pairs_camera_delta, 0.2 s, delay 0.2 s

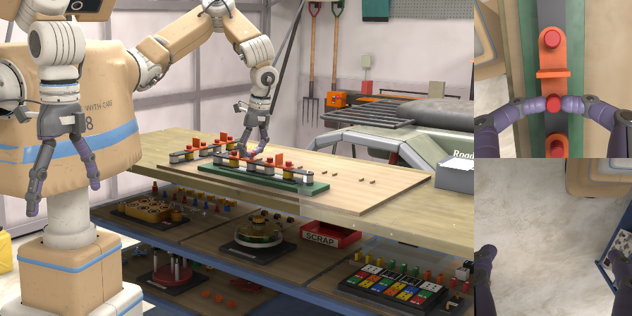R -272 57 941, -1 97 24, 42 -21 88, 126, tips 0 -74 146, 0 74 147. L 39 -3 1675, -14 93 34, 63 -17 75, 12, tips 0 15 129, 0 -13 130. Base. Camera 469, 1 -97 -24

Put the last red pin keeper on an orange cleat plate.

R: position x=+0 y=+0 z=+0 rotation rx=+0.0 ry=+0.0 rz=+0.1 | L: position x=+0 y=+7 z=+3 rotation rx=+0.0 ry=+0.0 rz=-0.1 grip=-12 thumb thumb_x=+0 thumb_y=-4 thumb_z=-2 index index_x=+0 index_y=+7 index_z=-3
